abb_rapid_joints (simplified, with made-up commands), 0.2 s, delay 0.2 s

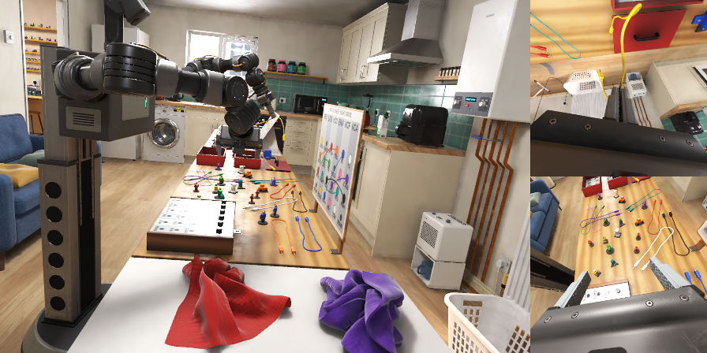R joints 98 45 -102 95 -42 42 58, 538 -156 1016, -14 77 -62, 98 18 0, 105. L joints 129 66 -117 91 -75 -8 104, 582 584 1093, 50 21 -84, 6 96 27, 3. Torso joints 705. Base. Camera 716 -1257 1215, -8 97 -23, 99 10 10
T_ROB_R: MoveAbsJ [98.3,45.3,-101.9,95.4,-41.7,41.5,57.7], v10, fine, tool0;
T_ROB_R: g_MoveTo 105.0;
T_ROB_L: MoveAbsJ [129.2,65.6,-117.3,90.9,-75.4,-7.8,104.3], v10, fine, tool0;
T_ROB_L: g_MoveTo 2.7;
Set_torso [704.7];
Set_base [0.0,0.0,0.0];

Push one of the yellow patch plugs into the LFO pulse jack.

T_ROB_R: MoveAbsJ [98.3,45.3,-101.9,95.3,-41.7,41.6,57.7], v10, fine, tool0;
T_ROB_L: MoveAbsJ [136.9,64.0,-113.5,92.4,-76.2,-7.7,98.4], v300, fine, tool0;
T_ROB_L: g_MoveTo 0.0;
